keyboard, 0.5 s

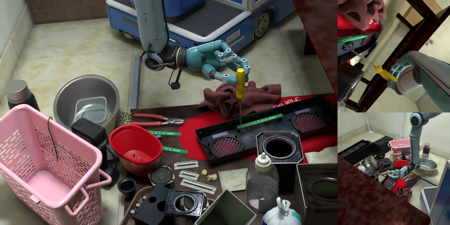R 116 769 1028, 55 -2 -84, 84 1 55, 17, tips 19 40 147, 29 74 150, 8 74 149, -12 51 66, -26 49 61. Camera 1002, -6 65 76, 100 10 0

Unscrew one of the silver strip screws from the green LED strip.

> d1 f1 w4 e31 x15
